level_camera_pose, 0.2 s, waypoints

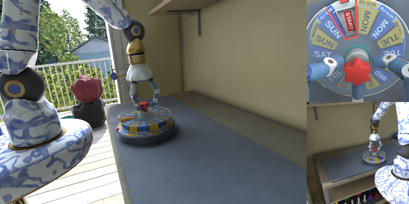R -58 195 633, 1 100 1, 43 -1 91, 48, tips 0 -32 146, 28 16 147, -28 16 147. Base. Camera 318, -3 29 96, 100 10 0
R485549408501600501543499591048t500500500i500500500m500500500 B500500500

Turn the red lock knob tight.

R485549408500600501497499600048i500499500
